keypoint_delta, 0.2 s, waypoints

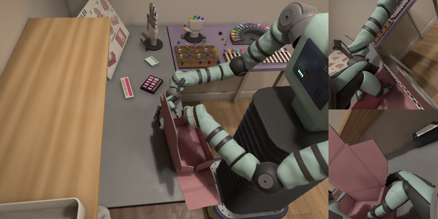R 58 774 573, 27 22 -94, -95 19 -23, 72, tips 13 -3 105, 18 81 105, 4 81 105. L 137 808 597, -6 100 4, 14 5 -99, 8, tips 17 -30 103, 20 -51 105, 3 -51 105. Base. Camera 837, 4 77 63, 100 -5 0

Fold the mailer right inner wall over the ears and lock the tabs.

R501502501495500498505502502t483505497i500500500m500500500 L499500500500500505501500496t500499500i500500500m500500500 B500500500
